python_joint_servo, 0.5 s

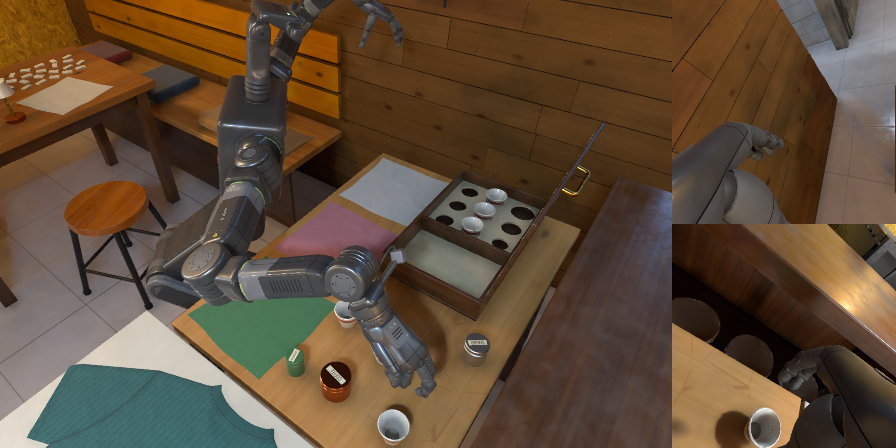R joints 113 104 -80 85 -110 78 -157, 333 -729 165, 0 0 -100, 70 -71 0, 70, tips 15 4 124, 24 89 125, 7 89 125, -10 40 66, -21 39 60. L joints 148 67 -91 108 98 -98 41, 418 318 351, 0 0 -100, -100 0 0, 96, tips 15 12 123, 21 -106 124, 4 -106 125, -13 -107 122, -28 -104 102. Torso joints 188. Base. Camera 210 -1150 899, 2 75 -67, 100 -5 -2
right.servo_j([1.964, 1.819, -1.402, 1.477, -1.926, 1.366, -2.739])
right.gripper.move(0.070)
right.move_thumb(0.015, 0.004, 0.124)
right.move_index(0.024, 0.089, 0.125)
right.move_middle(0.007, 0.089, 0.125)
right.move_ring(-0.010, 0.040, 0.066)
right.move_little(-0.021, 0.039, 0.060)
left.servo_j([2.583, 1.174, -1.596, 1.887, 1.702, -1.705, 0.724])
left.gripper.move(0.096)
left.move_thumb(0.015, 0.012, 0.123)
left.move_index(0.021, -0.106, 0.124)
left.move_middle(0.004, -0.106, 0.125)
left.move_ring(-0.013, -0.107, 0.122)
left.move_little(-0.028, -0.104, 0.102)
torso.move(0.188)
base.move(0.000, 0.000, 0.000)

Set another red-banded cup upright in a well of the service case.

right.servo_j([2.010, 1.863, -1.533, 1.406, -1.905, 1.246, -2.822])
right.move_index(0.024, 0.090, 0.125)
left.servo_j([2.577, 1.177, -1.599, 1.891, 1.699, -1.700, 0.725])
torso.move(0.190)
